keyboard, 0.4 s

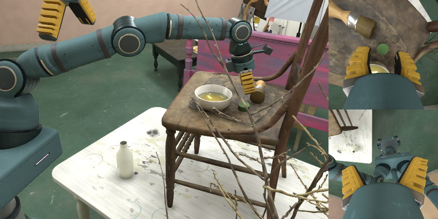R -192 170 615, 0 100 0, -37 0 -93, 87. L 280 447 932, 28 96 -2, -6 0 -100, 51. Camera 1557, 0 50 87, 100 1 0

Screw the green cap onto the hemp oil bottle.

L> a1 f26 s1 q4 x1
